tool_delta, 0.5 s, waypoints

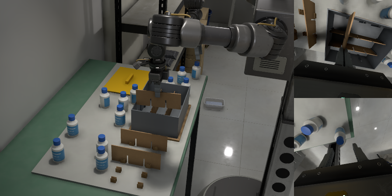R 290 837 1814, 20 98 -6, 29 0 96, 59. L 62 808 1356, 5 100 -1, 26 0 97, 2. Base. Camera 1824, 1 52 85, 100 -2 0

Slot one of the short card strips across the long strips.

R500500500 L498501556500507500498 B500500500
